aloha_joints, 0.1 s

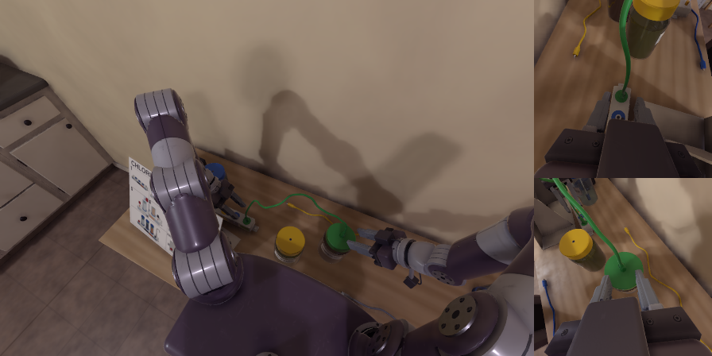R joints 19 14 32 132 -91 -44 5, 329 -114 201, 25 66 -71, 93 -36 -1, 44. L joints 46 57 -1 118 -140 -47 4, 300 286 106, 0 -68 -73, -100 2 -1, 44. Torso joints 806. Base. Camera 8 32 832, 53 25 -81, 42 -91 0
[0.805, 0.994, -0.015, 2.066, -2.444, -0.823, 0.071, 0.47, 0.328, 0.245, 0.551, 2.296, -1.587, -0.776, 0.079, 0.47, 0.806, 0.000, 0.000, 0.000]

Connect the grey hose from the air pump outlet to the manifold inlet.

[0.785, 0.829, -0.023, 2.185, -2.451, -0.713, 0.099, 0.47, 0.302, 0.207, 0.512, 2.326, -1.615, -0.698, 0.130, 0.47, 0.806, 0.000, 0.000, 0.000]
